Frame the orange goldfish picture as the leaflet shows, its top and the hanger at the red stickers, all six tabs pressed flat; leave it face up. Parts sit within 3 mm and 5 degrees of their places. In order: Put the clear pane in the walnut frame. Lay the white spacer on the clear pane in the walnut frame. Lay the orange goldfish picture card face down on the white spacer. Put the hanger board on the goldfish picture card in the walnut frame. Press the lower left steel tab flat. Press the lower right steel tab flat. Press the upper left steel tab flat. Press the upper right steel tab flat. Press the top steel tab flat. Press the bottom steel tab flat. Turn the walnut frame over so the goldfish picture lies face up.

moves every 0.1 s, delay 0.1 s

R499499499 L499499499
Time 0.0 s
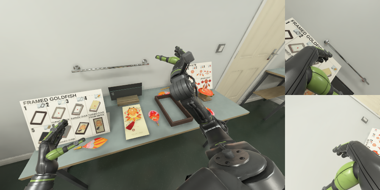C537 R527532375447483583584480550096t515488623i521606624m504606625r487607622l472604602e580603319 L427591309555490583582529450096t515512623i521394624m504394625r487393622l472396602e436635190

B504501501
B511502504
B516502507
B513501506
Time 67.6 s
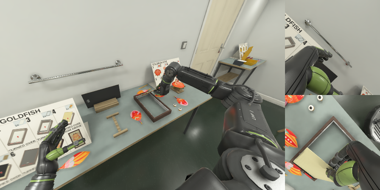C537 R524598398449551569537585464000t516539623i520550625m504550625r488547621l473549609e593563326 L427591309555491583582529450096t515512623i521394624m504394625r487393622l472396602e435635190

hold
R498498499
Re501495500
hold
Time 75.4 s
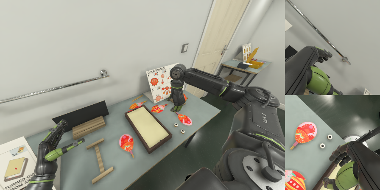C538 R543606366470587539556549433043t515518624i521576625m504576625r488576621l473579609e599561318 L426591307555491583582529450096t515512623i521394624m504394625r487393622l472396602e434635187

hold
hold
hold
hold
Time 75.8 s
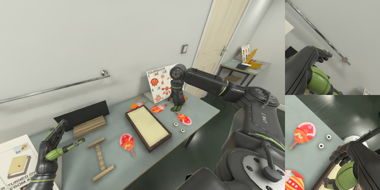C537 R544605368470587540556549434043t515518624i521576625m504576625r488576621l473579609e599561321 L427591309555490583582529450096t515512623i521394624m504394625r487393622l472396602e435635191

hold
hold
R497498497499502500500
R494497495498506500500
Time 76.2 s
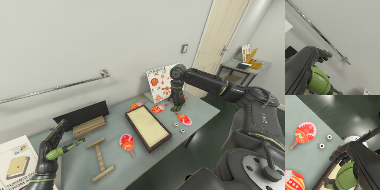C537 R544606367470587539556549433043t515518624i521576625m504576625r488576621l473579609e599561320 L427591309555491583582529450096t515512623i521394624m504394625r487393622l472396602e435635190

R489496492497510501500
R485496488496513501500
R482495487495516501500
R480495487494517501500
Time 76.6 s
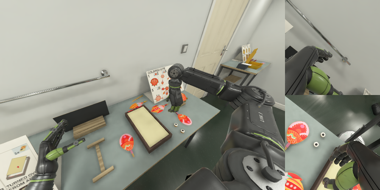C537 R540605364475589539546547424043t515518624i521576625m504576625r488576621l473579609e597561322 L427591309555491583582529450096t515512623i521394624m504394625r487393622l472396602e435635190

R480495488494517501500
R479496489494517502500
R478496490494518502500
R478496490494517501500
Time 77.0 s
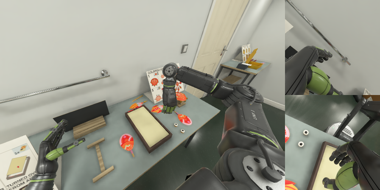C537 R532603359483592536524540411043t515518624i521576625m504576625r488576621l473579609e592562326 L427591309555491583582529450096t515512623i521394624m504394625r487393622l472396602e435635190

R478496490494517501500
R478496491494517502500
R478496492494517502500
R478496492494517501500e491497506
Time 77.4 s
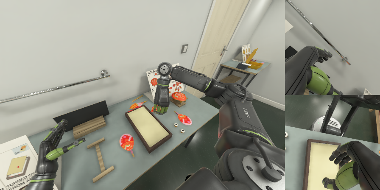C537 R524602356490594532502532405043t515518624i521576625m504576625r488576621l473579609e587563330 L427591309555491583582529450096t515512623i521394624m504394625r487393622l472396602e436635190

R477497493495517501500e492498505
R476497493495517502500
R477497494494518502500
R477496494494517502500 L500499499
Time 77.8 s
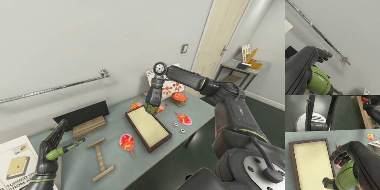C537 R513601352496597525474523406043t515518624i521576625m504576625r488576621l473579609e583562332 L427591309555491583582529450096t515512623i521394624m504394625r487393622l472396602e436635190

R476497495494517502500
R476498495494517501500
R476498496495518501500
R475498496495517502500
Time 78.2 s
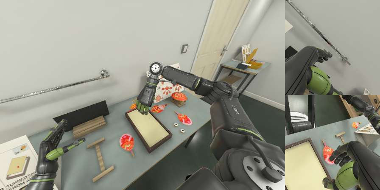C537 R504600350500599516450513414043t515518624i521576625m504576625r488576621l473579609e578563334 L427591309555491583582529450096t515512623i521394624m504394625r487393622l472396602e436635190

R475498497495517502500
R476498497494517502500
R476498498494517502500e493499503
R475498498494517501500
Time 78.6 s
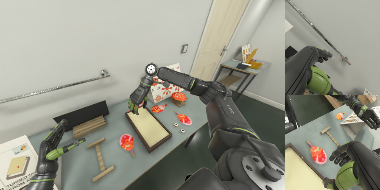C537 R494600348501600509432507427043t515518624i521576625m504576625r488576621l473579609e574564336 L427591309555491583582529450096t515512623i521394624m504394625r487393622l472396602e436635190

R474498499495517501500
R474499499495518502500
R474500499495518502500
R474500500494517502500
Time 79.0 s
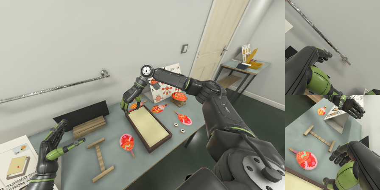C537 R482600348500600498414499450043t515518624i521576625m504576625r488576621l473579609e570564338 L427591309555490583582529450096t515512623i521394624m504394625r487393622l472396602e436635190

R473499501494517502500
R473499501495517501500
R473499501495517501500
R473499502495518502500e489498503
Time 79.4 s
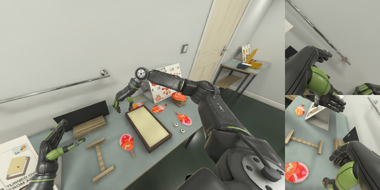C537 R471600348496599490404494474043t515518624i521576625m504576625r488576621l473579609e565565339 L427591309555491583582529450096t515512623i521394624m504394625r487393622l472396602e436635190

R473500503495518502500e488497503
R472500503495517502500e487496503
R472500504494517502500
R472500504494518502500
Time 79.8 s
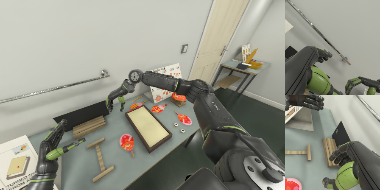C537 R458600349491598483400491500043t515518624i521576625m504576625r488576621l473579609e559564341 L427591309555490583582529450096t515512623i521394624m504394625r487393622l472396602e436635190

R472501504495518501500
R472501505495517501500
R471501505495517502500
R471500505495518502500
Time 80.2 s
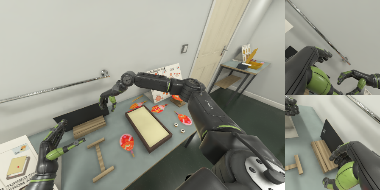C537 R446601351484596477404490527043t515518624i521576625m504576625r488576621l473579609e551563342 L427591309555490583582529450096t515512623i521394624m504394625r487393622l472396602e436635190

R471501506494518502500
R470501507494518502500
R470502507495518501500
R470501507495517501500
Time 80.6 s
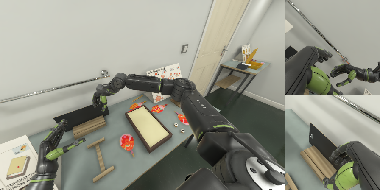C537 R434602354476594474413492548043t515518624i521576625m504576625r488576621l473579609e541563342 L427591309555490583582529450096t515512623i521394624m504394625r487393622l472396602e436635190

R469501508495517502500e471497496
R469502509495518502500e468496495 Le499500500
R470502510495517502500e468498493
R472503509495516501500e468500492 Le501502502
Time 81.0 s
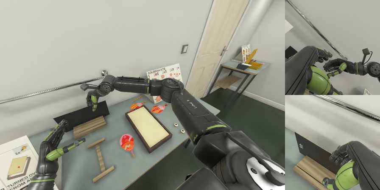C537 R419603358467591473431496572043t515518624i521576625m504576625r488576621l473579609e528562340 L427591309555490583582529450096t515512623i521394624m504394625r487393622l472396602e436635190

R479501507496512501500
R487501504498507501500
R495498502499504501500
R499499500
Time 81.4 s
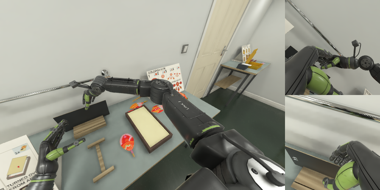C537 R410604361462589474443500582043t515518624i521576625m504576625r488576621l473579609e518562338 L427591309555490583582529450096t515512623i521394624m504394625r487393622l472396602e437635190

hold
hold
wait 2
R502499500
hold
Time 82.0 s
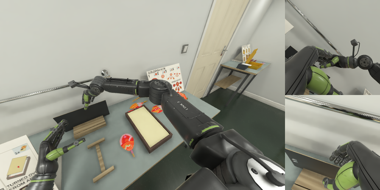C537 R409604361461588474445500584043t515518624i521576625m504576625r488576621l473579609e517562337 L427591309555490583582529450096t515512623i521394624m504394625r487393622l472396602e436635190

hold
R502499499
hold
hold
R498501501t500502500i500499500r500495500l500495500
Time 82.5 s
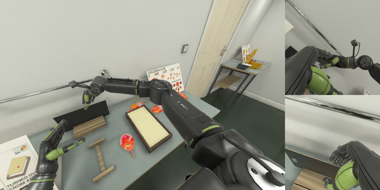C537 R409604361461588474445500584043t515518624i521576625m504576625r488576621l473579609e517562337 L427591309555490583582529450096t515512623i521394624m504394625r487393622l472396602e436635190

R495503503t500509499i500495500m500498500
R491507504t500503500i500499500m500499500
R488510506501499500500t500509498i500495499m500497499
R487513507t500499500i500498500m500496500
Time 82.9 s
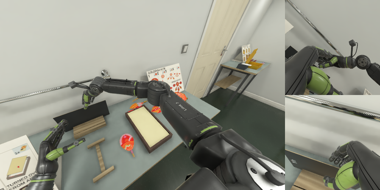C537 R407606363461588474445500584035t515523624i521573625m504574625r488571621l473574609e514563336 L427591309555490583582529450096t515512623i521394624m504394625r487393622l472396602e436635190

R487513507t500504500i500496500m500499500
R489512505t501509498i500494499m500498500
R491511502t500501500i500499500
R494510499t500496501i500502500m500499500
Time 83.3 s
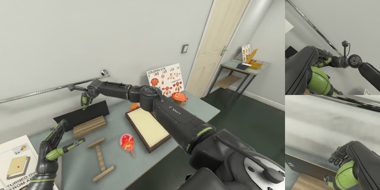C537 R401612365461588474445500583028t515527624i521569625m504572625r488571621l473574609e506567332 L427591309555490583582529450096t515512623i521394624m504394625r487393622l472396602e436635190

R496508497
R498506498500500500500
R499504498
hold
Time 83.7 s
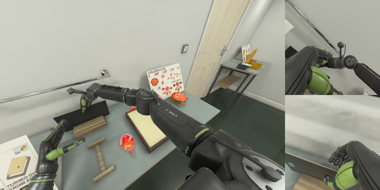C537 R398616365461588474445500583032t515524624i521571625m504571625r488571621l473574609e503569330 L427591308555490583582529450096t515512623i521394624m504394625r487393622l472396602e436635190

hold
hold
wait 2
Rt500506500i500496500m500496500r500496500l500495500
hold
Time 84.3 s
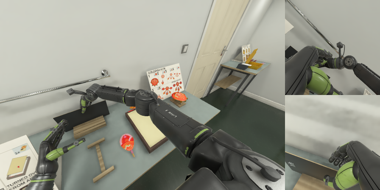C537 R398617365461588474445500583032t515524625i521571625m504571625r488571621l473574609e502570329 L427591309555490583582529450096t515512623i521394624m504394625r487393622l472396602e436635190

Ri500496500m500496500r500496500l500495500
Rt500505500i500496500m500496500r500496500l500495500
Rt500504500i500496500m500496500r500496500l500495500
Rt500504500i500496500m500496500r500496500l500495500
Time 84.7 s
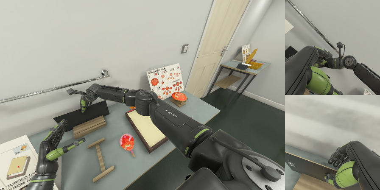C537 R398617365461588474445500583020t515531625i521565625m504566625r488565621l472567609e503570329 L427591309555490583582529450096t515512623i521394624m504394625r487393622l472396602e436635190

Rt500505500i500496500m500496500r500496500l500495500
Rt499505500i500496500m500496500r500496500l500495500
Rt499505500i500496500m500496500r500496500l500495500
Rt500505500i500495500m500495500r500496500l500495500
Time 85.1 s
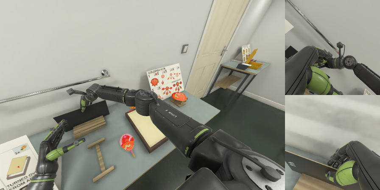C537 R398617365461588474445500583010t515536625i521561625m504561625r488560621l472561609e503570329 L427591309555490583582529450096t515512623i521394624m504394625r487393622l472396602e436635190

Rt500505500i500495500m500495500r500496500l500495500
Rt500505500i500495500m500495500r500496500l500495500
Ri500495500m500495500r500496500l500496500
Rt500501499i500499500m500497500r500496500
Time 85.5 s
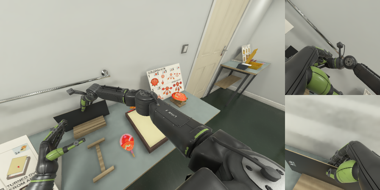C537 R398617365461588474445500583000t515540625i521556626m504556625r488556621l472555609e502570329 L427591309555490583582529450096t515512623i521394624m504394625r487393622l472396602e436635190

Rt501507497i500498499m500500499r500495500l500498500
Rt501513495i500496498m501499499
Rt502518493i499494497m501498498r500499499
Rr500497499l501498499
Rt501516494
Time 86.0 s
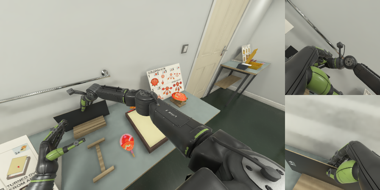C537 R398617365461589474444500583000t515541624i521554625m504555625r487554622l472553610e503570329 L427591309555490583582529450096t515512623i521394624m504394625r487393622l472396602e436635190

R501497500i500494498r501497499
R501495500r501496498
R501490499
R502485499
R505482495
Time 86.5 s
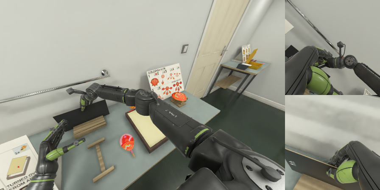C537 R398616365461588474444500583000t515541624i521554625m504555625r487554622l472553609e503569329 L427591308555490583582529450096t515512623i521394624m504394625r487393622l472396602e436635190

R509480488e516486510
R516478482499502500500
R524477478498504500500
R531477481497507501500
